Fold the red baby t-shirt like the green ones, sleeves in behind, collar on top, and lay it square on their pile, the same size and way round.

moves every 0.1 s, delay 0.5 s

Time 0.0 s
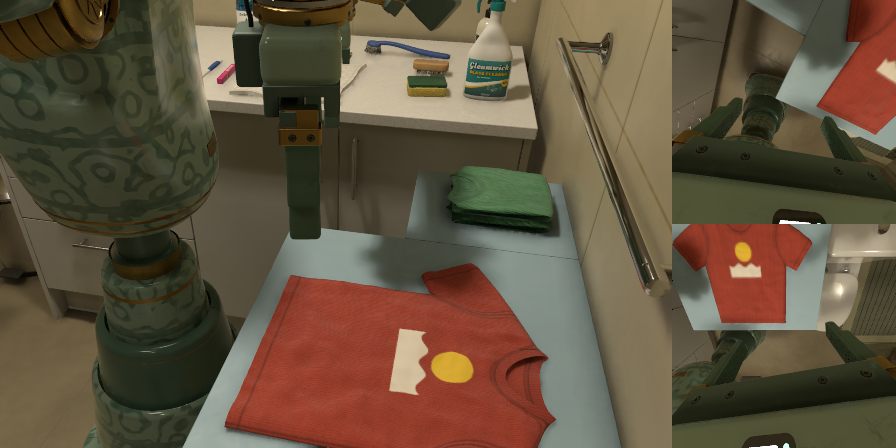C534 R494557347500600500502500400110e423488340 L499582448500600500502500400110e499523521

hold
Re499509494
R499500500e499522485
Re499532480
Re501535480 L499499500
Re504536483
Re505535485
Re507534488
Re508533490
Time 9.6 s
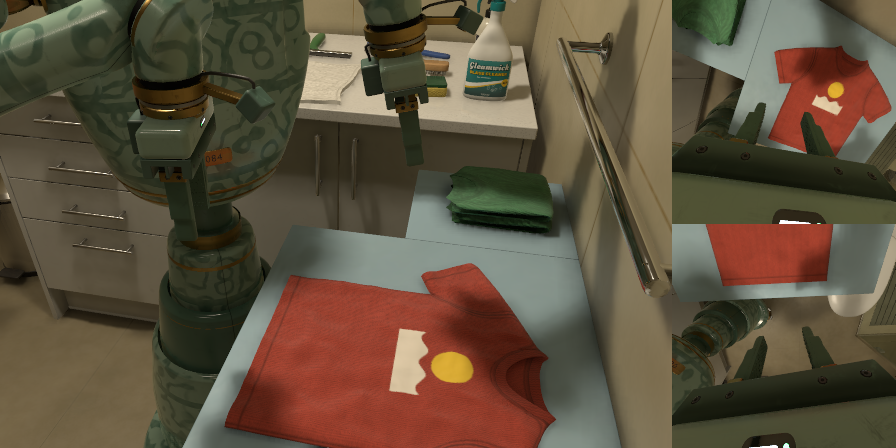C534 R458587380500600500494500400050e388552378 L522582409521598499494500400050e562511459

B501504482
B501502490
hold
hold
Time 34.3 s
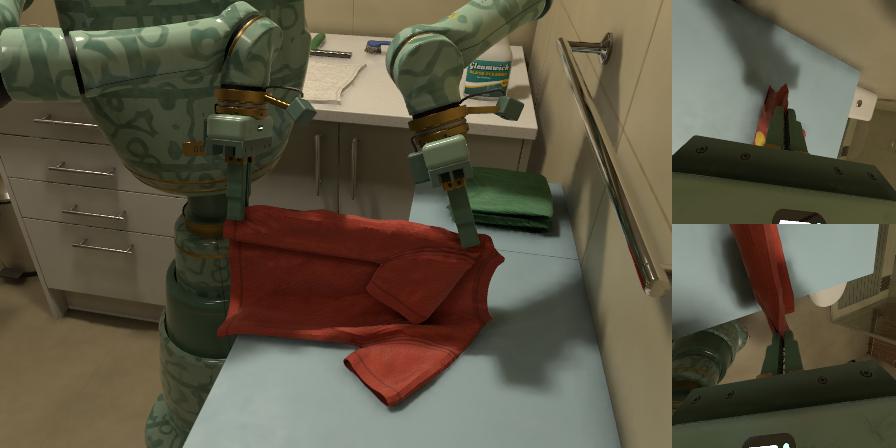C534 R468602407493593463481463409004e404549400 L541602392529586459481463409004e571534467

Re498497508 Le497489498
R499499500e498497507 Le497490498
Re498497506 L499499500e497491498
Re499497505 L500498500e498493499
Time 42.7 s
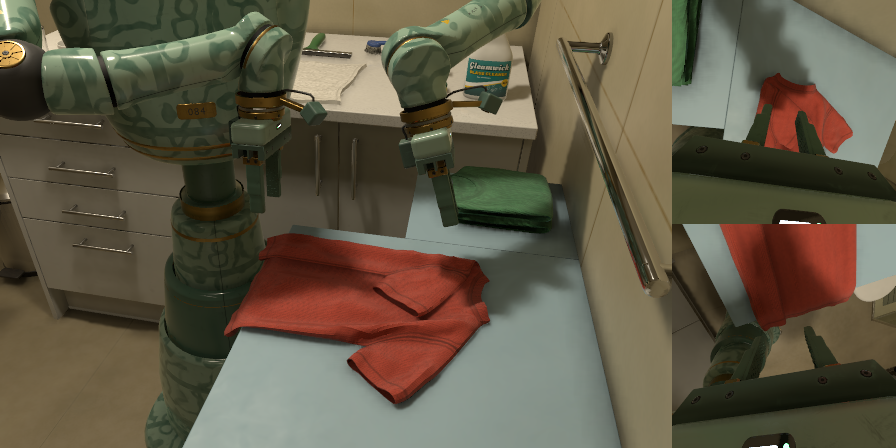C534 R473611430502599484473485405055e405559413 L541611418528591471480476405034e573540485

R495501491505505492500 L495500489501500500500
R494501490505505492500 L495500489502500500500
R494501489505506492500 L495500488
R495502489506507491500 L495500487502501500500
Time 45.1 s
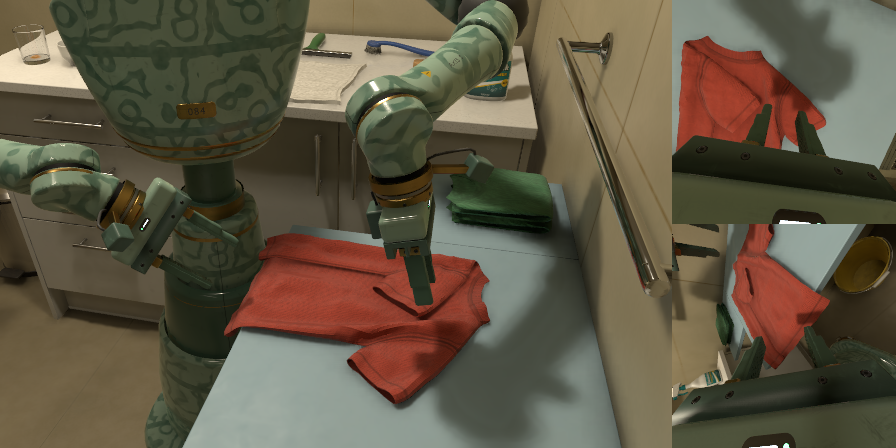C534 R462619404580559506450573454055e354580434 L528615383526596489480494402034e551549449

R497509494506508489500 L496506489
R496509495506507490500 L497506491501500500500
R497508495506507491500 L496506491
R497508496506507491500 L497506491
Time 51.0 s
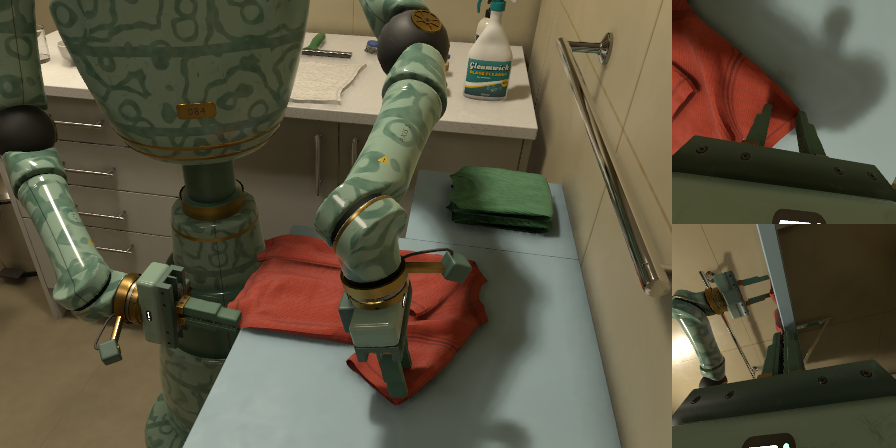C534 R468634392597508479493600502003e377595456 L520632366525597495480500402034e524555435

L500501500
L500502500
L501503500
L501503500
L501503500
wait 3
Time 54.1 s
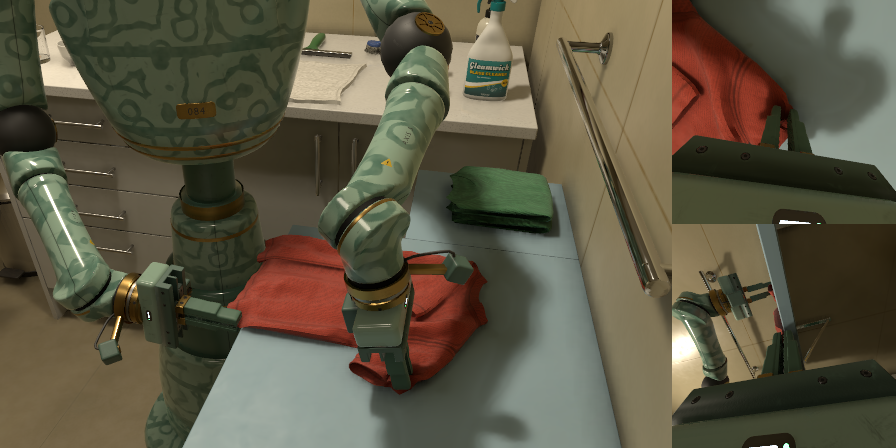C534 R468634392597507479493600502003e378595456 L521634368525597495479500402011e525556436

L501502504500500500494
L502502504
hold
hold
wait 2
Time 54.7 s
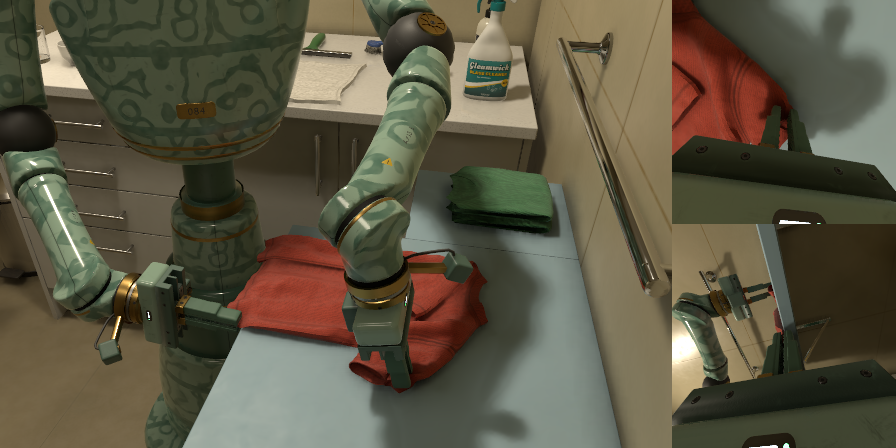C534 R468634392597507479493600502003e378595456 L521634369525597494479500402003e527556437

hold
R500498500495499501500 L501499502500499500500
R500496500490498502500 L501496503499499500500
R500495501488498502500 L501493503498500500500
R500495501489499502500 L501492502498500500500
R500495501489499503500 L500491502498500501500
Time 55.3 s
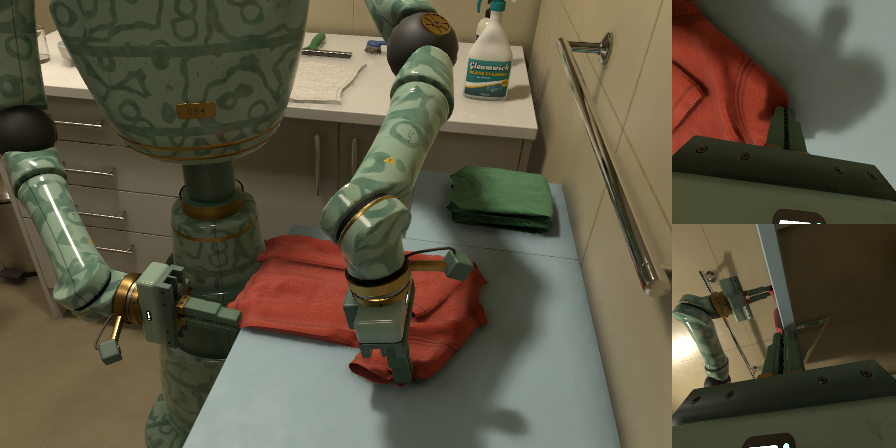C534 R468634392597508479493600502003e378595456 L522634369525597494479500402003e527556438

R500496502488499503500 L500491502498500501500
R500496502488499503500 L501491502497500500500
R500496502488499503500 L501492503497500500500
R500495502487499503500 L501492504498500501500
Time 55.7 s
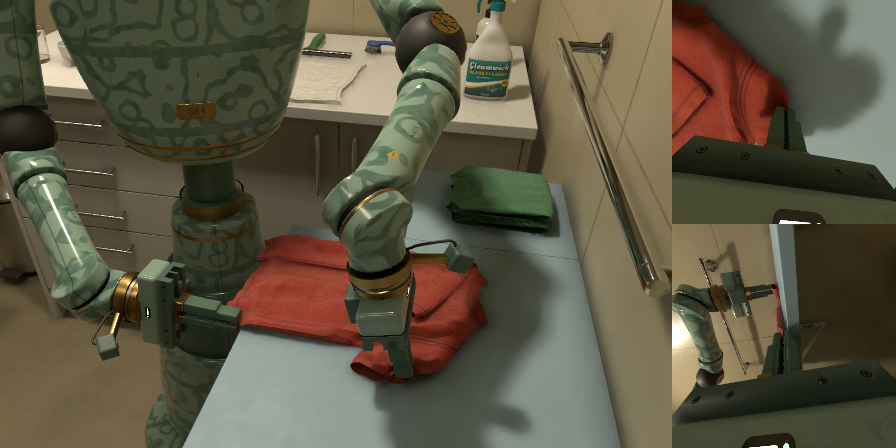C534 R468632392598507480490599489003e377595456 L522632370525597493480498402002e530556439

R500495502487499503500 L501492505498500501500
R501495503487499503500 L501491505497500500500
R501496503487499503500e497501503 L501491506497500500500
R501496504486499503500 L501491506498500501500
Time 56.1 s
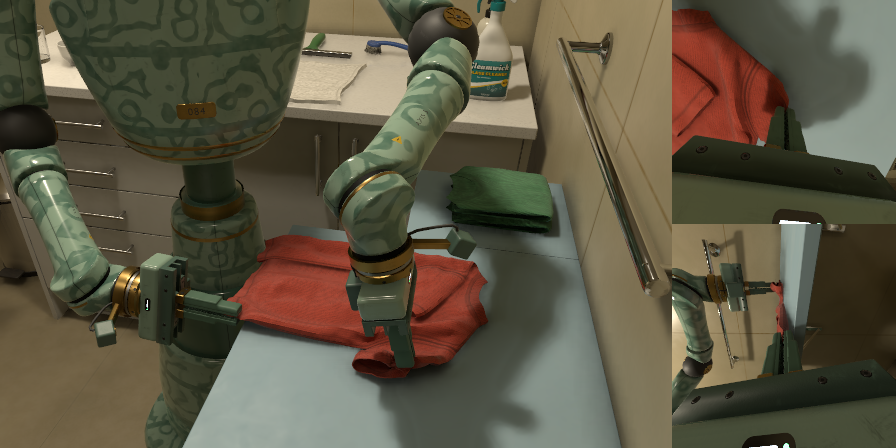C534 R468631393598508480486595472003e377595458 L522629371524596489480494402002e534555441

R500495504485499504500 L501492507498500501500
R500495504485499504500 L502492507497500501500
R501495504485498504500 L501492509497500501500
R502495505485498503500 L502492509497500501500
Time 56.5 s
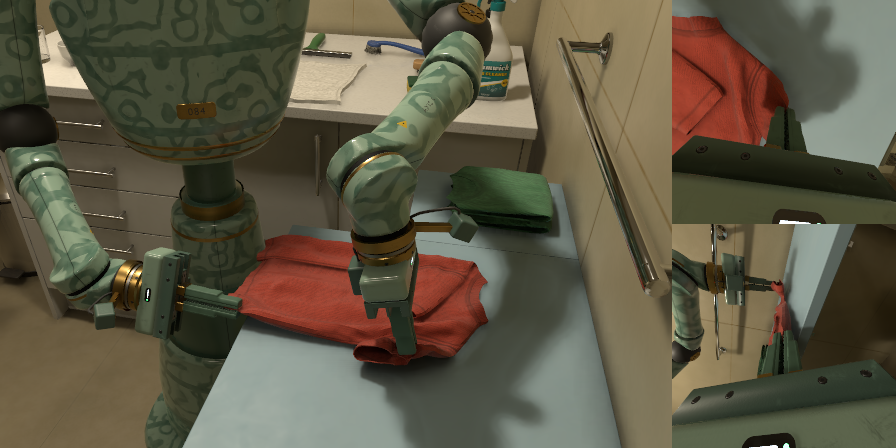C534 R469629394598509480482586452003e376596460 L523625373524596485480490403002e541554444

R501496505484498504500 L502492510497500500500
R501496506483498504500 L502492511497500500500
R501496506483498504500 L502493511497500501500
R501496507483499504500 L503494512497500501500
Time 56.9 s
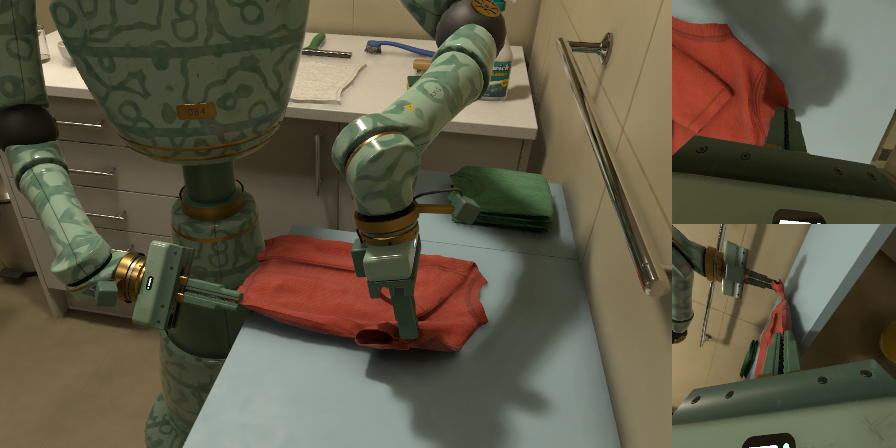C534 R469627395597510479479575437003e375596461 L523622375522596481480486403002e544554447

R501496507483499504500 L503494513497500501500
R502496507483498504500 L502494513497500501500
R502497508483497504500 L502494513497500501500
R501498508482498504500 L503495514497499500500
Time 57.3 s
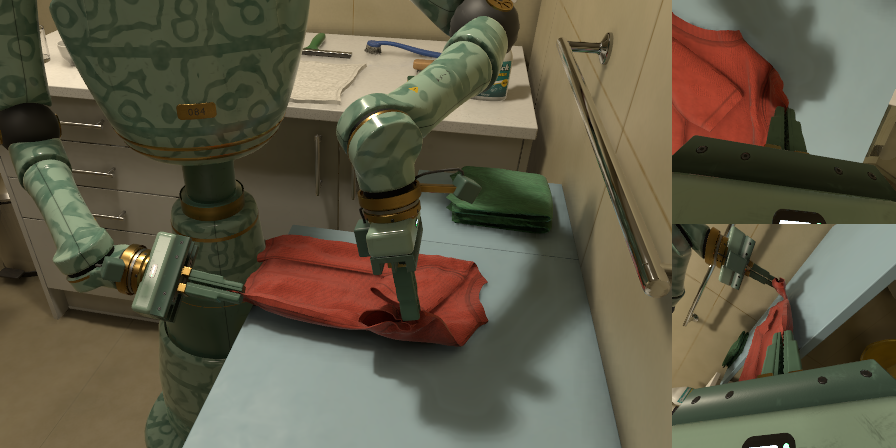C534 R469625398597510480478554419003e376597465 L524618380521595476480481404002e551553452

R501498508482498505500 L504496515496500500500
R502498508481498505500 L503497515496500501500
R502498508481498505500 L503498515497500501500
R501499508482498504500 L503499515497500501500
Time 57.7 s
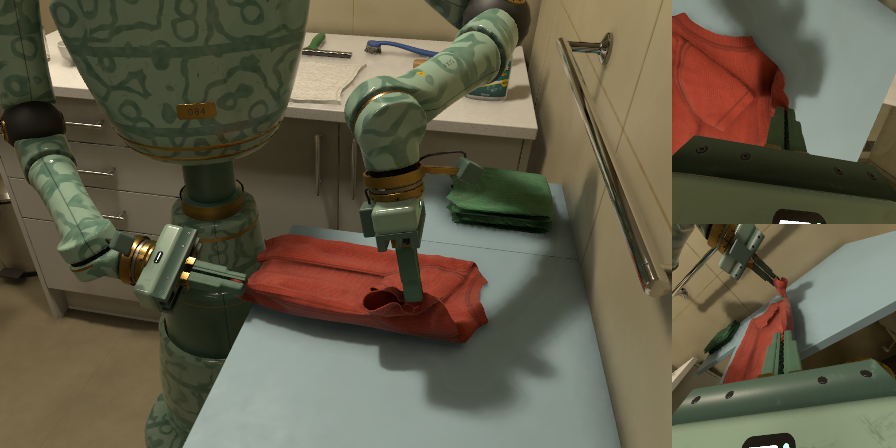C534 R470624401597511480478530407003e376597468 L525616385520594472480476405002e556552458

R501499508482497504500 L503499515496500501500
R502500508482497504500 L503500515496500501500e509495515
R502500508482498505500 L503501514497500500500
R501501508482498505500 L503502514497500500500
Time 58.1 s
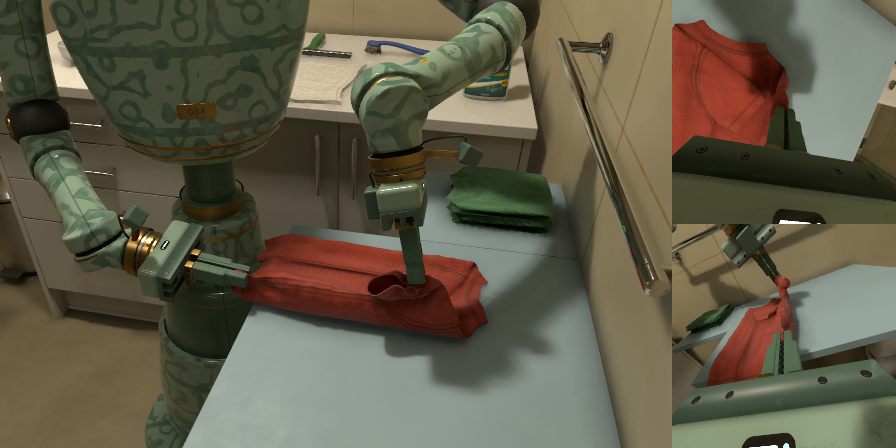C534 R471623403597512480479506402003e376598471 L526614391520593467481471406002e560551463

R501501508482497504500 L503503514497500501500
R501501508482497504500 L502503514497500501500
R502501507483498504500 L502503513497500501500
R501502506483498504500 L503504512496499501500
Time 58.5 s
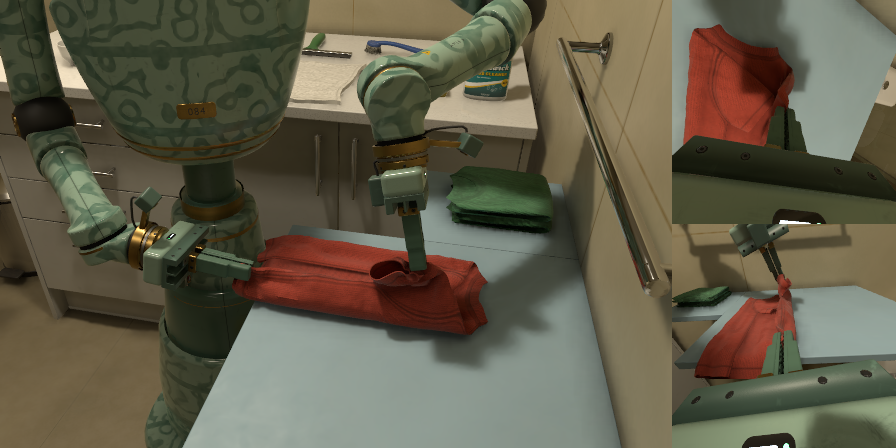C534 R471623407597513480483479404003e377598474 L527614397519591462481466408002e564550470

R501503506483497504500 L502505511496499501500
R501503506484497504500 L502505511497500501500
R501502505484498504500 L502505510497500501500
R501502505484498504500 L502506509497500500500
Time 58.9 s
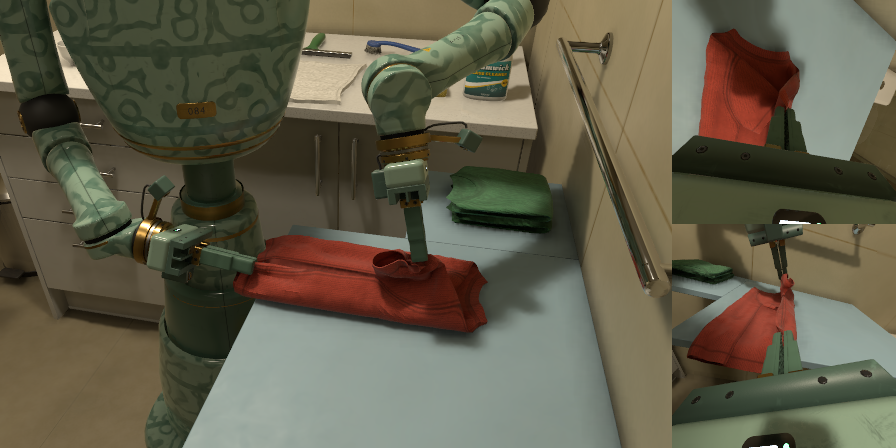C534 R472624410597514480488454412003e378597478 L529616403518589459481462410002e567549476

R501503505485498504500 L501506509497500500500
R501503504486498504500 L501506508497500501500
R500503504486498503500 L501506507497500501500
R500503504486497503500 L501506506497500501500
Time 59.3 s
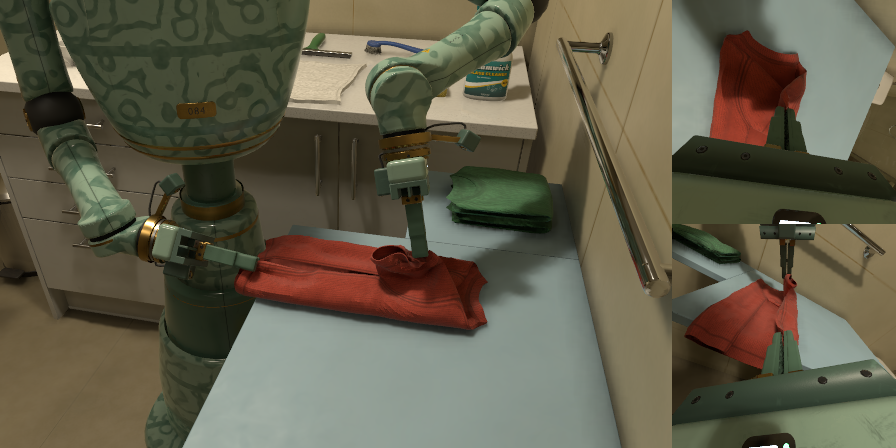C534 R472625412597515480495431427003e379597481 L530618408517587453482456412002e569549483

R500503503486497503500 L501506505497500500500
R500503502487498503500 L501506505497500500500
R500503502487498503500 L501507505
R501503502487498503500 L501507504498500501500
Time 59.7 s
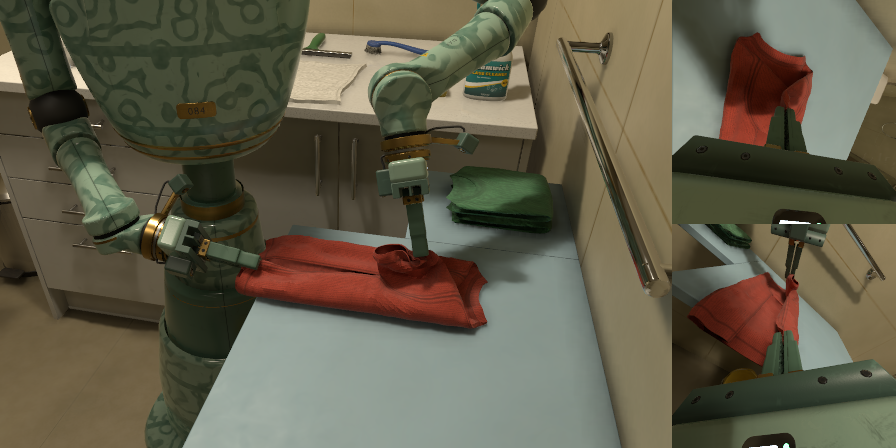C534 R473626414597516480501419442003e380597482 L530620411516585450483453414002e570549486

R501503502488498503500 L500507503497500501500
R500503502488498503500 L500506502
R499503502488498503500 L501506502498500500500e499506507
R500503501489498503500 L501506502498500500500e498507508
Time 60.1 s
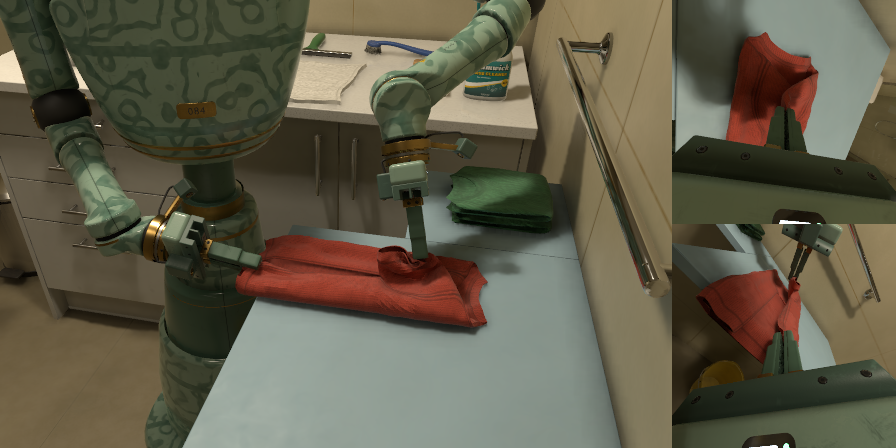C534 R473628415597516480507408461003e381597484 L531623413515583447483449416002e570550489

R500503501489498503500 L500506502497500501500e498507507
R500503500489498503500 L499505501497500501500e498506506
R500502500493499502500e506499504 L500506501498500500500e498506505
R500500500 Le498504503
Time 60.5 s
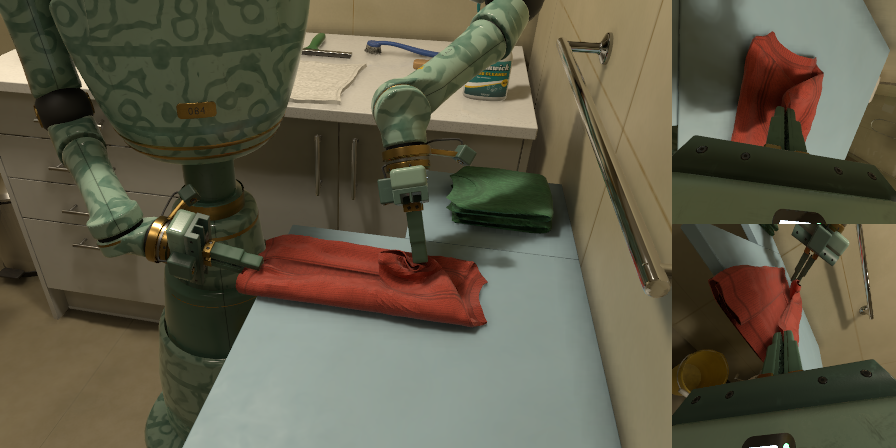C534 R473629416597516480511403476003e382597484 L531626414515582444483447417002e570550490

hold
hold
hold
hold
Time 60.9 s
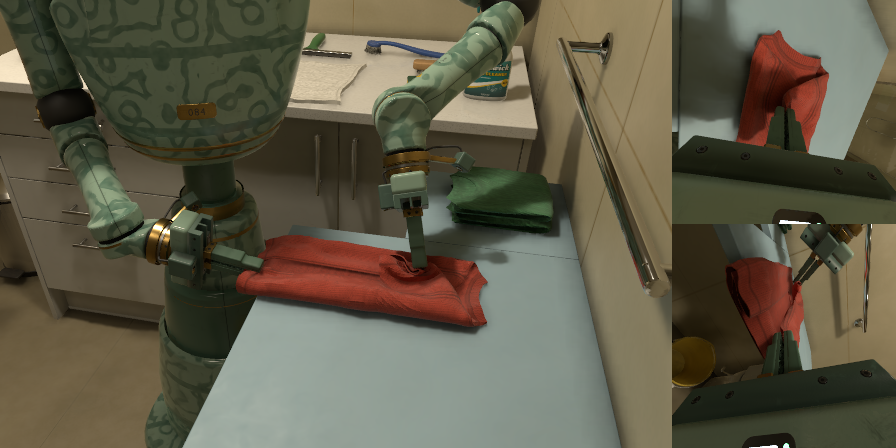C534 R473630416597517480516402492003e382597484 L531629415514580441483443419002e569553493

R500500501500500500513 L500500500500500500519
hold
hold
hold
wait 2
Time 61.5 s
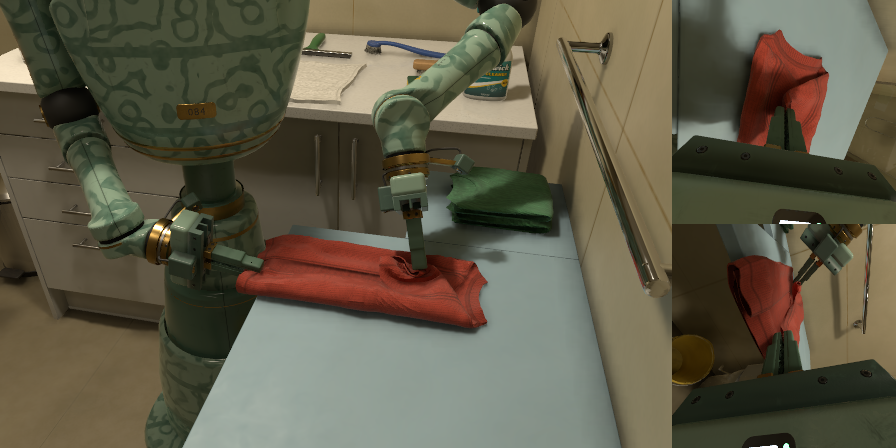C534 R473630416596517480516402493003e384597485 L531629415514579441483443419002e568554494

hold
hold
hold
R497499500 L500498502
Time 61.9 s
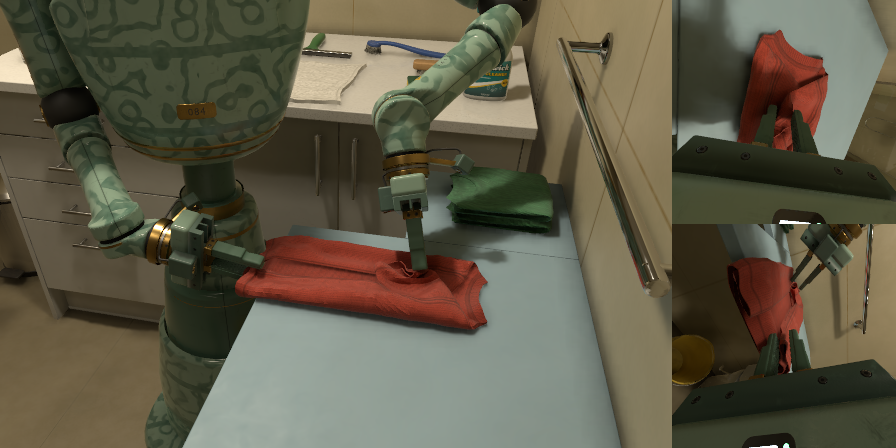C534 R473630416596517480516402493016e384597485 L531629415514579441483443419021e568554494

R495499501 L501496504501500500500
R493499501 L501495505e501499506
R492499501 L500493505502500500500e500500506
R491498502 L499491506502500499500
R489498502 L500489505503500499500
R488497502501501500500 L499487505504500499500
R488496501504501501500 L499485503505501499500
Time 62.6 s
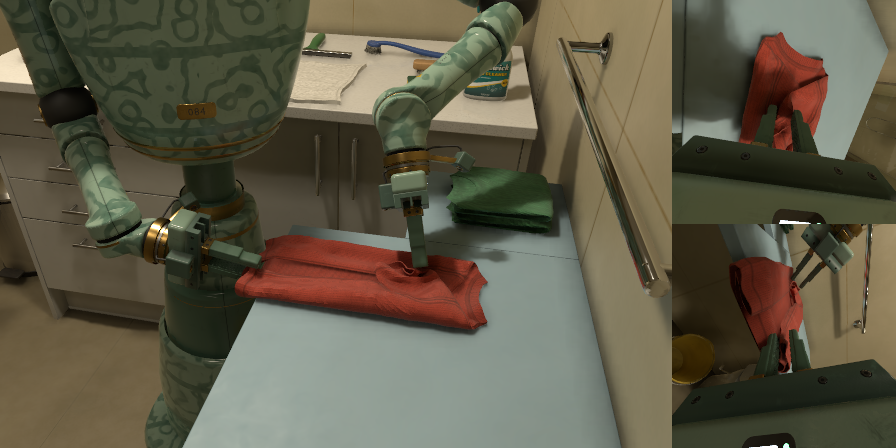C534 R472630417596517480516402493016e383597486 L531628416514580442483444419021e569554495

R488495500509502502500 L498483502507501499500
R488495499513503502500 L497482501509500500500
R489494498514504502500 L496481501510501500500
R490493498514503502500 L496482500509501499500
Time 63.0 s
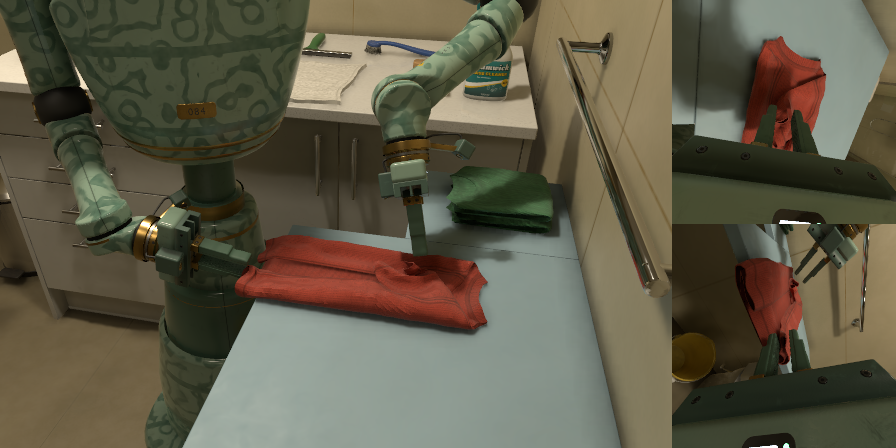C534 R468629417596518480516402492016e380597487 L531624418515582445483447417021e569553496

R491493497512502502500e492499499 L497483499508501499500
R493493497510502502500 L497485498506500500500
R495495497508502502500 L498487498505500500500
R496496498506502501500 L498490498504500499500
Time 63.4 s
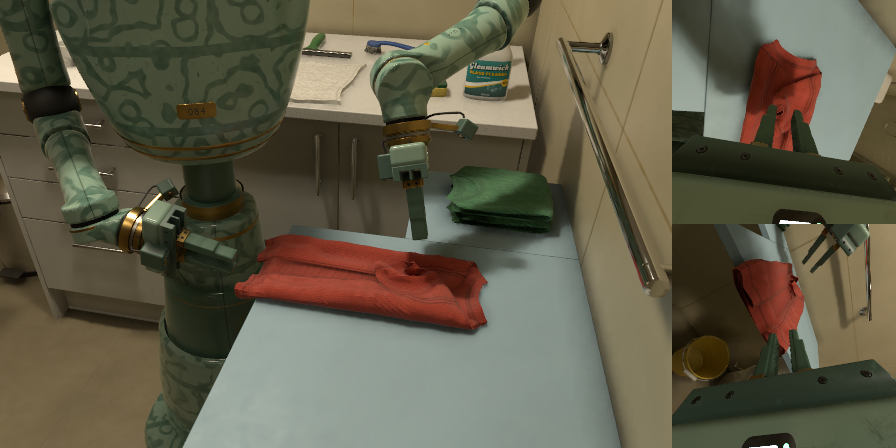C534 R463627417595523479518404478016e375597488 L530617419515587454482456412021e571550494

R497497499 L498494499
R499498500501500500500 L499498500501500500500
hold
hold
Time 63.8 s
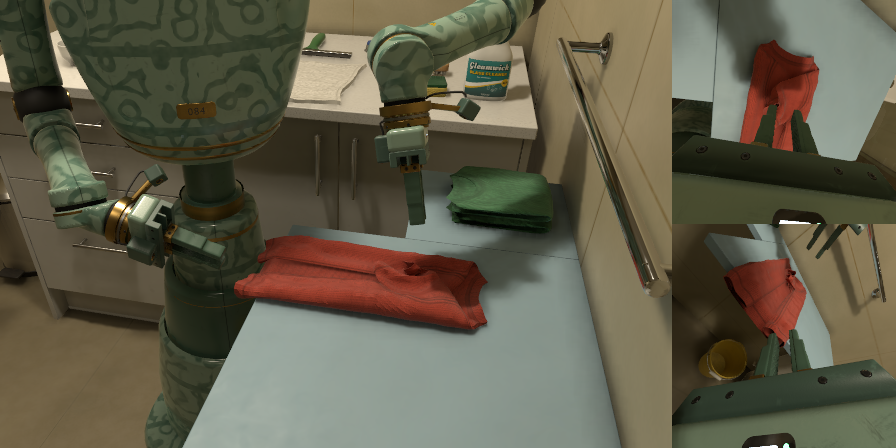C534 R459625416594529480520410462016e371596488 L529610418515592463481466408021e571548490

hold
hold
L500500500
hold
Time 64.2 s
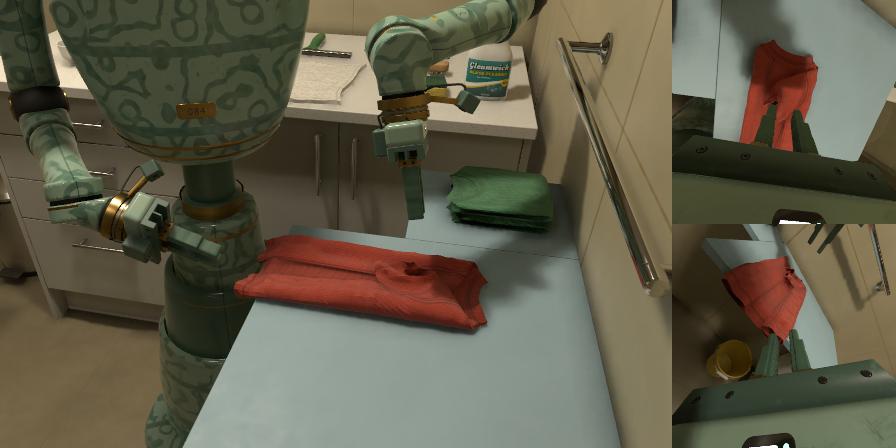C534 R458624415593531480520412458016e370596487 L529608418516593466481469407021e570548488

hold
L500500500
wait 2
R497498498502502502518 L499504493501500500478
R494496495503503504500 L499508486501501501500
R493495494504503504500 L499509484502501501500
R493494494504504504500 L499509485
R494494494504504505500 L499510487501500501500
R494494494504504505500 L499510489501500501500
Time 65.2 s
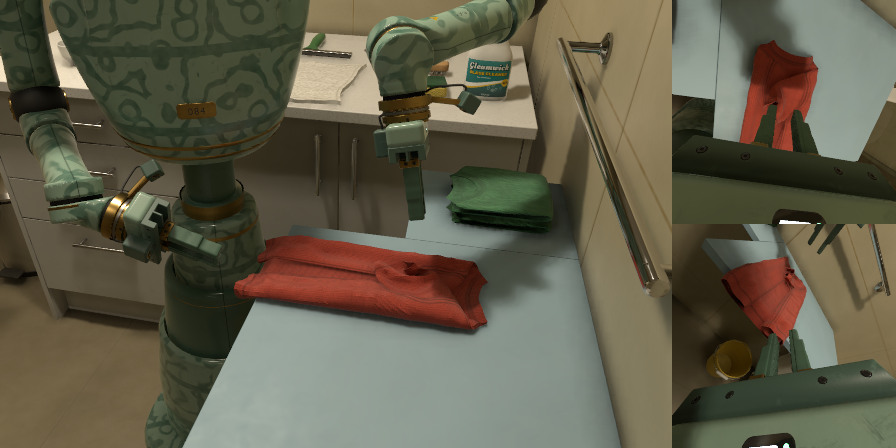C534 R458624415593531480520412458016e370596487 L529609417516593466481469407021e570548488

R493494494503503504500 L499510491502501501500
R493495494503504504500 L499510492502501501500
R493495494504504504500 L499510494
R494494494504504504500 L500511497501500501500
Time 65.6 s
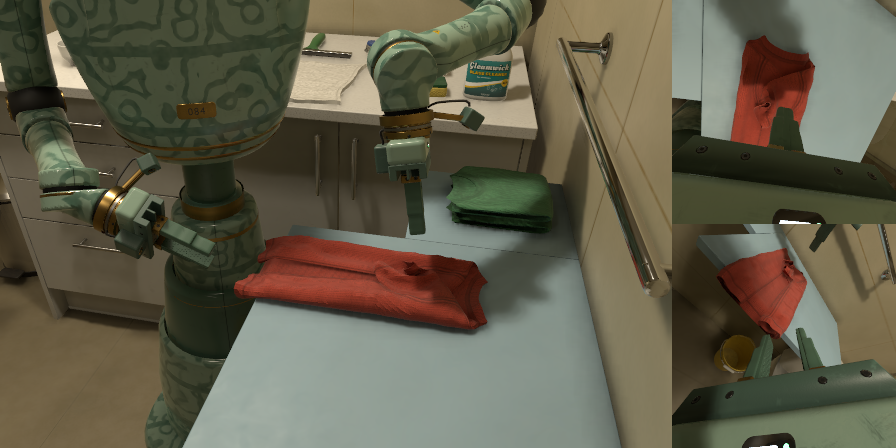C534 R456622413590537478523415452034e369596487 L528612411514594468480471406000e568552483

R493494495504503505500 L499512499
R493495495504503505500 L500512500501500500500
R493494494503504504500 L500513501
R493494494503504504500 L500513502
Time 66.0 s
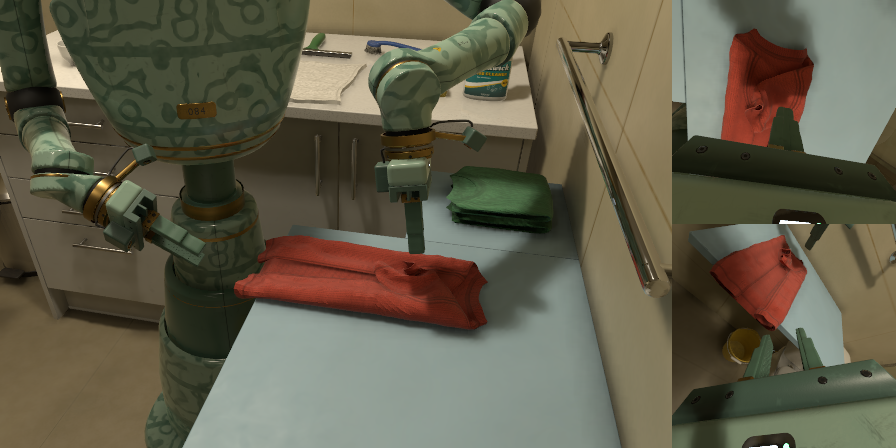C534 R453620410586544475526419447034e369596486 L528617407513595470480473406000e565554480

R494494494504504505500 L500512503
R494495494504504505500 L501511503
R493495494504504504500 L501508503
R493495495504503504500e505501494 L501504504
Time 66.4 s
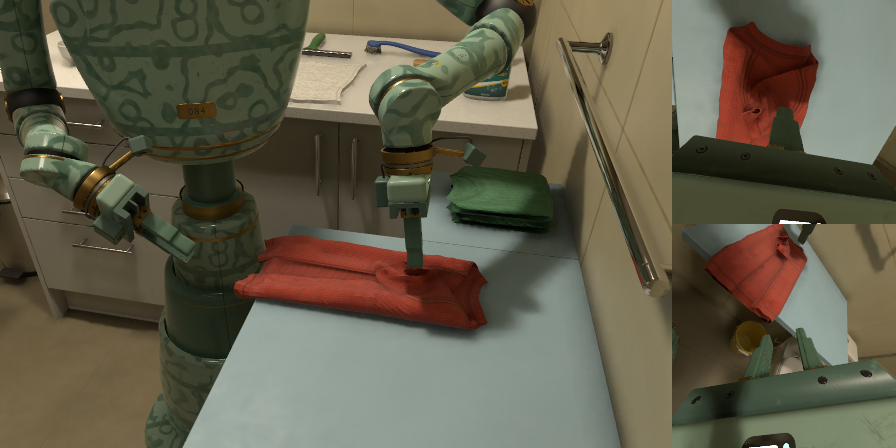C534 R450618408582551473528425440034e369596485 L528622406512595472480474405000e564557479

R493494495504503505500 L501501506
R493494495504504505500 L501501507
R493494494503504504500 L501501508
R493494494503504504500 L502501509
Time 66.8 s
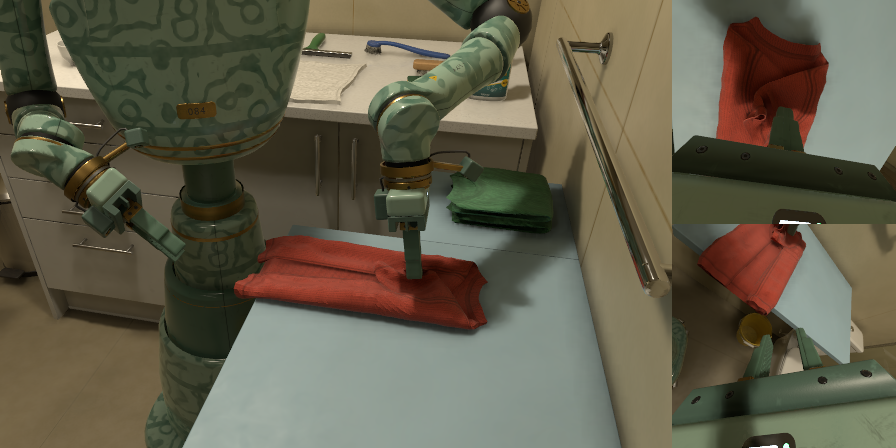C534 R447615405576559471529430434034e370597482 L528628407512595472480474405000e563559480

R493494495504504505500 L502500509
R493494495504504505500 L502500509
R493495495504504504500 L502501509
R493495494504503504500 L502501509
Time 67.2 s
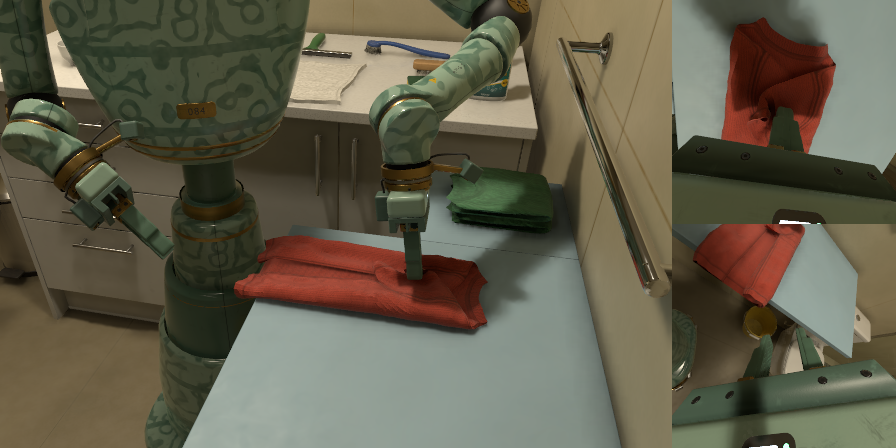C534 R444613403570565471529436429034e372597479 L529629410512595472480474405000e564559482

R493494495504503505500 L501501509e505494505
R493494495503504505500 L502501509
R493494495504504504500 L503500509
R493494495504503504500e506500488 L502500510
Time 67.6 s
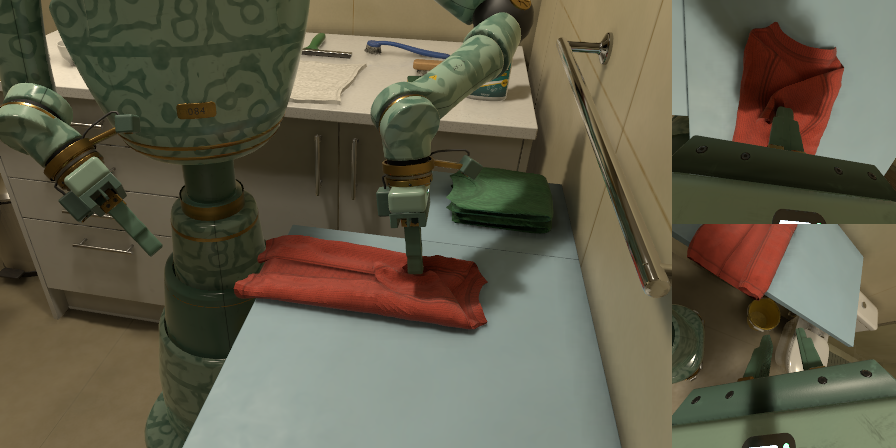C534 R441610400564571471529442424034e373597475 L530629414512595472480474405000e565557485

R493495495504503505500e507499488 L502501509
R493495495504504505500 L502501509
R493494495504504504500 L502501509
R493494495504504504500 L502501508
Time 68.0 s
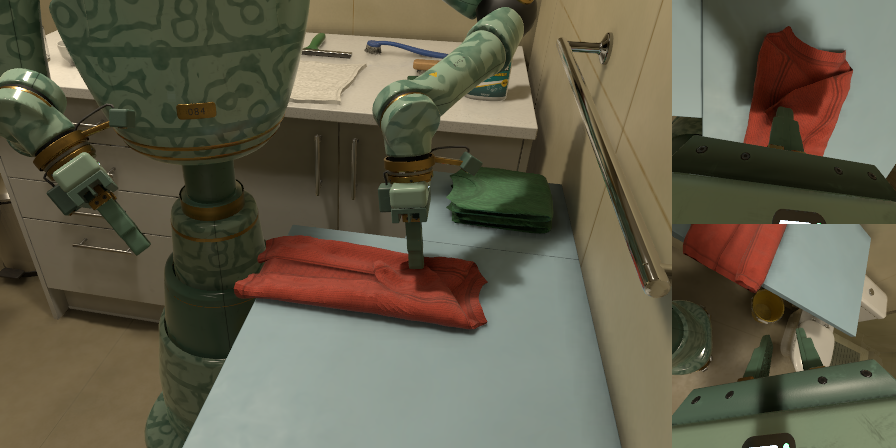C534 R438608398558576471528448419034e374597470 L530630417512595471480474405000e567555487

R492494495504504505500 L502500506
R493494494504504505500 L502500505
R493494495504503504500 L501498505
R493494495504503504500 L500496505
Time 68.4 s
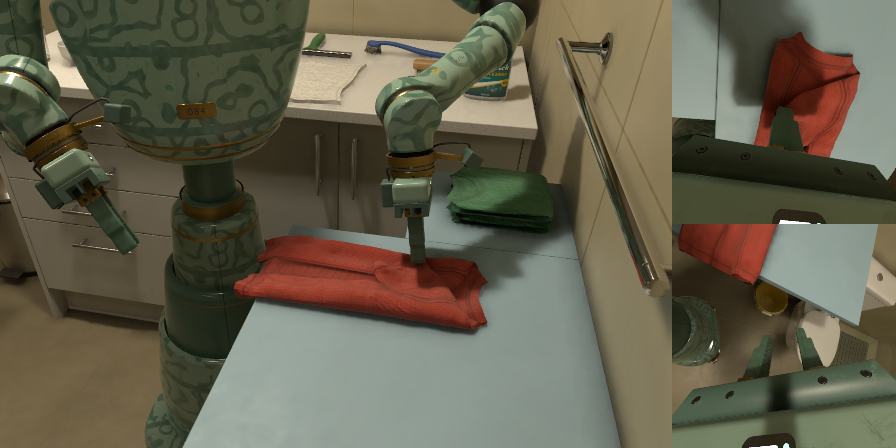C534 R435606396551582473527455415034e376597465 L531630421512595471480474406000e568554490

R492494495503504505500e506497487 L500492504
R493494495503504505500 L500489503
R493494496504504504500 L499486503
R493494495504504504500e493494481 L498484503
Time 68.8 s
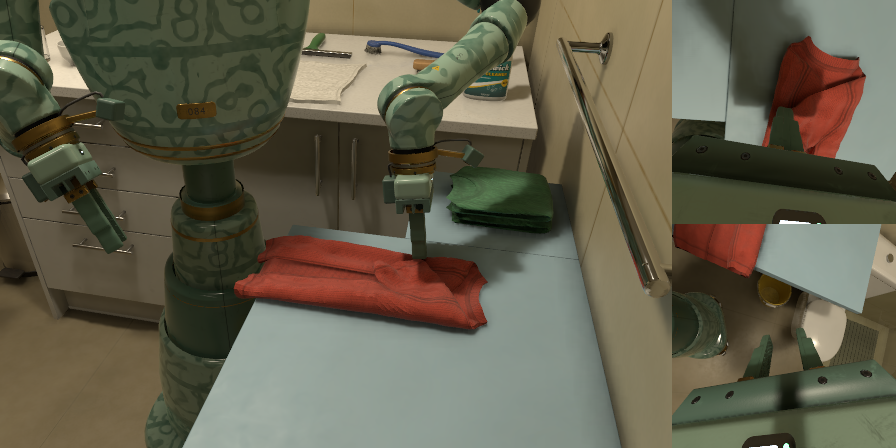C534 R432604394544586475525462411034e378596459 L532630424512595472480474405000e569553492

R492494495504504505500e487492478 L498482502
R492494495503503505500e487491479 L498482502
R495496497502502503500 L499488501
hold
